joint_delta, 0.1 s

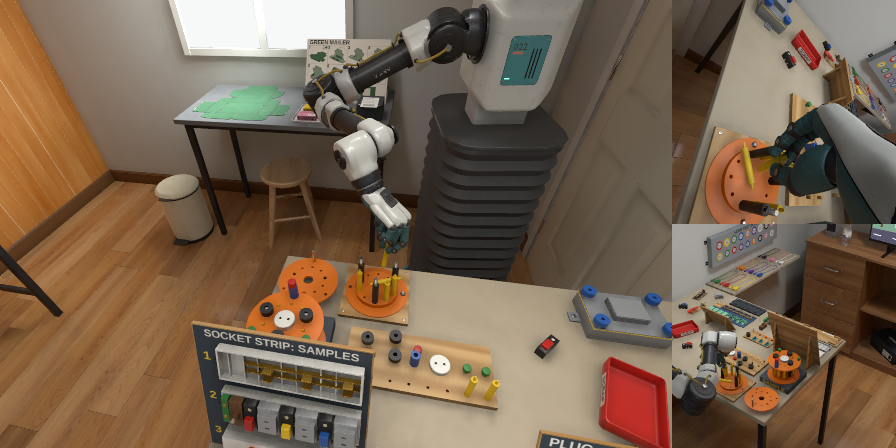R joints -11 65 126 72 -58 -36, 389 -321 136, 17 -11 -98, 48 88 -2, 3, tips 15 37 124, 24 56 126, 6 55 125, -10 43 57, -22 41 52. Torso joints 387. Base. Camera 954 -385 685, -76 -7 -65, -6 100 -4

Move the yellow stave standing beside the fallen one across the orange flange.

R474513512432542627497t501508498i498495498m500497499r500500500l500500500 B500500500
